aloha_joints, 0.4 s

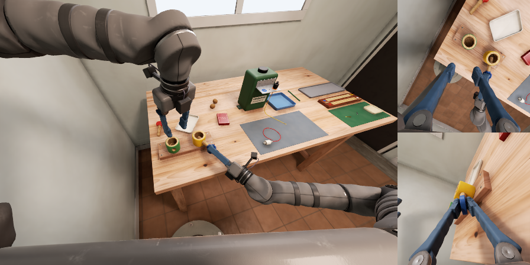R joints 32 59 -87 129 -58 -46 2, 434 -80 57, 77 64 -4, 31 -43 -84, 11. L joints 118 24 -97 118 -107 109 -86, 401 61 247, 11 13 -99, 62 -78 -3, 42. Camera 97 -3 573, 65 -3 -76, -4 -100 0
[2.051, 0.417, -1.694, 2.059, -1.871, 1.910, -1.496, 0.34, 0.559, 1.031, -1.527, 2.247, -1.019, -0.799, 0.036, 0.09]

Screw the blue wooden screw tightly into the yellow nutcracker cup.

[2.052, 0.417, -1.694, 2.058, -1.871, 1.910, -1.497, 0.34, 0.505, 1.026, -1.467, 2.245, -1.027, -0.772, 0.363, 0.41]
